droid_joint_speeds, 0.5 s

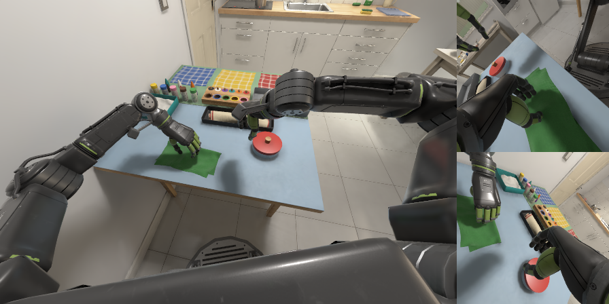R joints 101 50 -92 129 63 -73 68, 440 -120 169, 4 2 -100, 96 27 5, 38, tips 15 20 124, 21 74 126, 4 73 125, -12 74 121, -28 76 109. L joints 66 31 -65 76 103 -86 -74, 482 102 36, -1 0 -100, 41 91 -1, 40, tips 15 -19 124, 21 -74 125, 4 -74 125, -12 -75 122, -28 -77 109. Torso joints 337. Base. Camera 97 -11 518, 60 -9 -79, -14 -99 0

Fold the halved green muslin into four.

[0.00, 0.00, 0.00, 0.00, 0.00, 0.00, 0.00, 0.59, 0.000, 0.000, 0.000, 0.000, 0.000, 0.000, 0.000, 0.000, 0.000, 0.000, 0.000, 0.000, 0.000, 0.000, 0.000, -0.05, -0.01, -0.01, -0.03, -0.03, 0.03, -0.04, 0.58, 0.000, 0.000, 0.000, 0.000, 0.000, 0.000, 0.000, 0.000, 0.000, 0.000, 0.000, 0.000, 0.000, 0.000, 0.000, 0.000, 0.000, 0.000, 0.000]
